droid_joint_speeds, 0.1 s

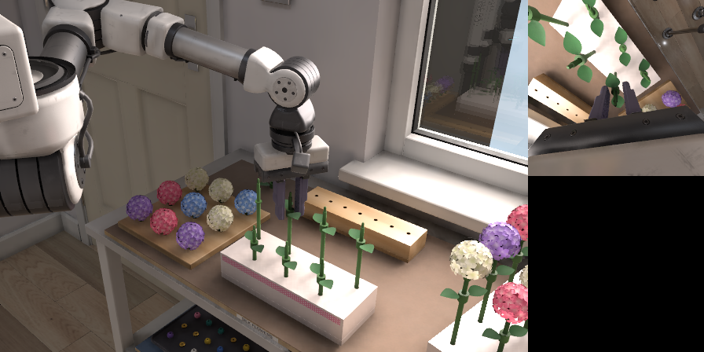R joints -64 104 95 126 82 79 -133, 628 8 910, 0 1 -100, -95 31 0, 24. Torso joints 639. Base. Camera 120 -595 1408, 53 70 -48, 80 -60 0

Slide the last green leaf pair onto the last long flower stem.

[0.00, 0.00, 0.00, 0.00, 0.00, 0.00, 0.00, 0.78, 0.000, 0.000, 0.000, 0.00]
